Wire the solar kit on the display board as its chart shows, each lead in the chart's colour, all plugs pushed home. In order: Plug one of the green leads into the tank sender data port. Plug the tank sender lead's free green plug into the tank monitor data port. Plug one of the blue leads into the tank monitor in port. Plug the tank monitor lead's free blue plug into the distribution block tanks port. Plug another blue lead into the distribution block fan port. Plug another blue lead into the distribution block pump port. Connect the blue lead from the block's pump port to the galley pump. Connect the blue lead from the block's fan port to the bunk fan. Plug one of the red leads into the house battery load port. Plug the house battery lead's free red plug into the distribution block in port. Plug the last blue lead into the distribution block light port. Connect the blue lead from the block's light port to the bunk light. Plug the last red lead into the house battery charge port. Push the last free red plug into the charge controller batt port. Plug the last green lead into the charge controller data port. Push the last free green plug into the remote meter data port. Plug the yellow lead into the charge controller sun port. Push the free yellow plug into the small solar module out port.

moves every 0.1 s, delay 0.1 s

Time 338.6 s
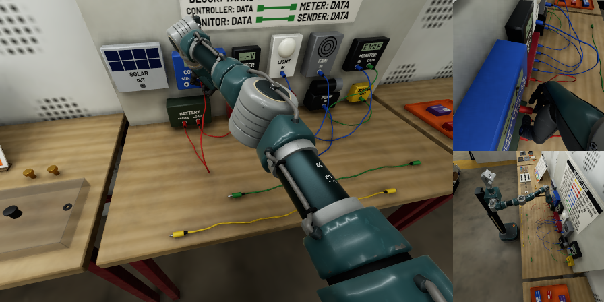C545 R481581414460581542591540508014t517527607i517567608m507543574r490540566l478539560e517545319 E488545

hold
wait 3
Rt501505500i501495500
R499499498
Ri500495500
Rt500502500i500495500
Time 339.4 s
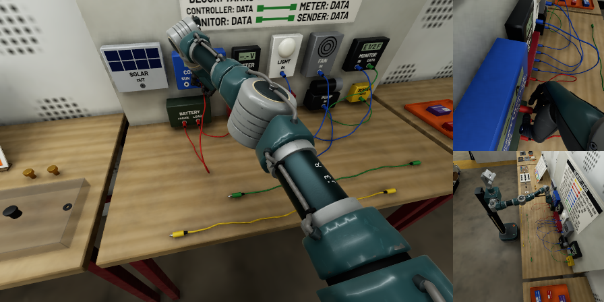C545 R481581414460581542591541508009t518530607i518564608m507543574r490540566l478539560e516545318 E488545

Ri500495500
R501500497t500502500i501495500
Rt500497500i501495500
Rt500503498i500496498r500500499l501500499
Rt501513493i502490493m500500497r500500497l501500498
